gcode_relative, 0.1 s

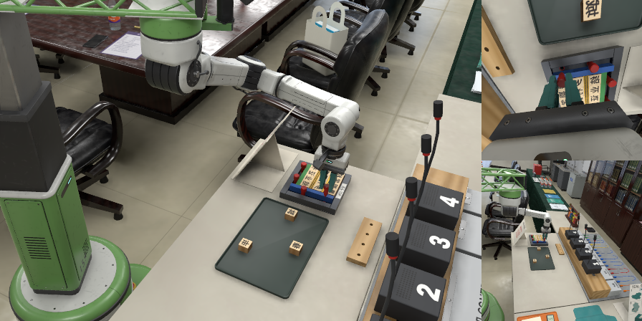R 765 84 86, 0 0 -100, -92 40 0, 18. Base. Camera 513 -1065 1042, -1 80 -61, 100 3 3

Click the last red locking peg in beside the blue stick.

G91 G1 X0.1 Y0.0 Z-5.6 A0.0 B0.0 C0.0 S0.0
